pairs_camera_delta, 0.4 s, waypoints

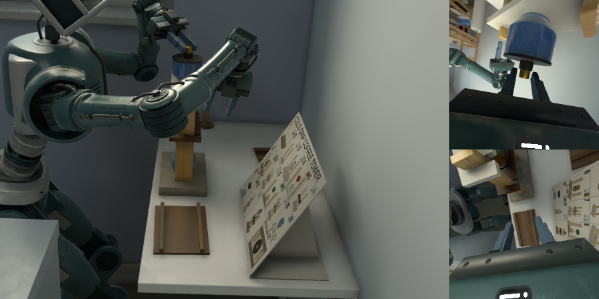R -16 -105 1590, -27 69 67, 96 18 21, 45. L -103 -287 1735, 62 68 -39, 70 -26 66, 30. Base. Camera 890, 6 -90 -42

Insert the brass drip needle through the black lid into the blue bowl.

R: position x=+0 y=+0 z=+0 | L: position x=+44 y=-34 z=-17 grip=+30
